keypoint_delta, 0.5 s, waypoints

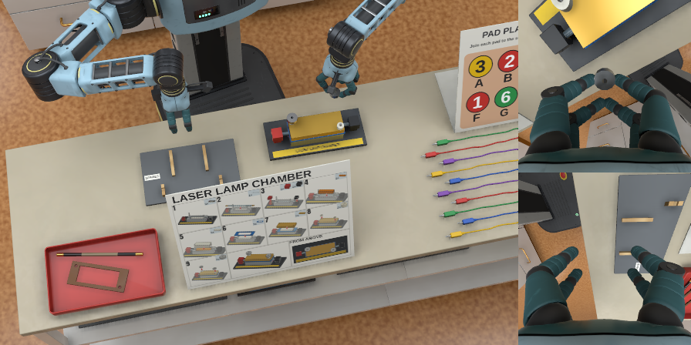R -220 1688 868, 0 100 0, 16 0 -99, 70, tips 19 -43 131, 19 43 131, -19 43 131, -19 -43 131. L 183 1738 971, 0 100 0, -94 0 35, 21, tips 19 19 130, 19 -19 130, -19 -6 126, -19 6 126. Base. Camera 2625, -1 92 39, 100 1 0

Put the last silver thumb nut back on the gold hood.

R499500500501500495500499504t500500500i500500500m500500500r500499500 L507465461524501465481501534t500487495i500522491m500508496r500492496 B501499501
